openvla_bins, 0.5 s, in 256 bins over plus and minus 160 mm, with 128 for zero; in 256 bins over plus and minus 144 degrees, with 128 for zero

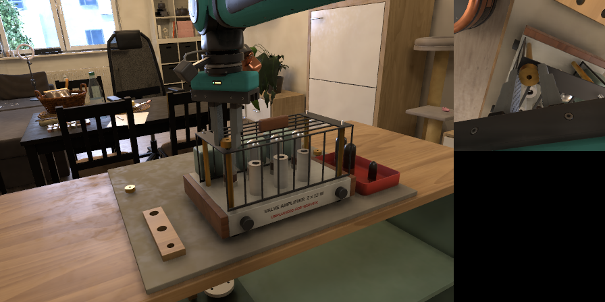R 1 -20 584, 5 94 35, -87 -13 47, 24. Camera 399, -6 -94 -35

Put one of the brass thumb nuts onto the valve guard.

128 128 127 131 178 146 0
